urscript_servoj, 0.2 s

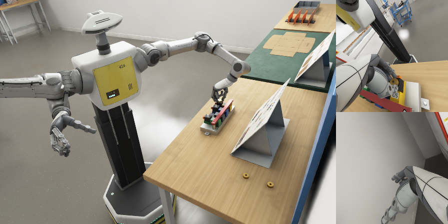R joints -47 115 63 144 -151 70 -11, 530 -323 427, 85 42 -31, 48 -86 17, 104, tips 9 -10 133, 25 112 135, 7 113 135, -11 113 131. L joints -7 86 -11 88 -64 95 50, 334 534 94, 0 -1 -100, 54 84 -1, 18, tips 16 -33 134, 26 -67 135, 7 -68 135, -11 -45 61. Torso joints 800. Base. Camera 1237 -405 935, -70 43 -57, 59 80 -11
servoj([-0.8271, 2.0011, 1.0986, 2.5115, -2.6393, 1.2219, -0.1927]) # right
rq_move(0) # right
set_thumb([0.009, -0.010, 0.133]) # right
set_index([0.025, 0.112, 0.135]) # right
set_middle([0.007, 0.113, 0.135]) # right
set_ring([-0.011, 0.113, 0.131]) # right
servoj([-0.1296, 1.5021, -0.1926, 1.5346, -1.1121, 1.6583, 0.8678]) # left
rq_move(211) # left
set_thumb([0.016, -0.033, 0.134]) # left
set_index([0.026, -0.067, 0.135]) # left
set_middle([0.007, -0.068, 0.135]) # left
set_ring([-0.011, -0.045, 0.061]) # left
set_torso([0.800])
set_base([0.000, 0.000, 0.0000])

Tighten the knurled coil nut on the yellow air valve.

servoj([-0.8208, 1.9953, 1.1033, 2.5106, -2.6292, 1.2191, -0.2027]) # right
servoj([0.0629, 1.5148, -0.3609, 1.5547, -1.2369, 1.8025, 0.6287]) # left
rq_move(246) # left
set_thumb([0.016, -0.037, 0.133]) # left
set_index([0.026, -0.066, 0.135]) # left
set_middle([0.007, -0.067, 0.135]) # left
set_torso([0.798])
set_base([0.000, 0.000, -0.0005])
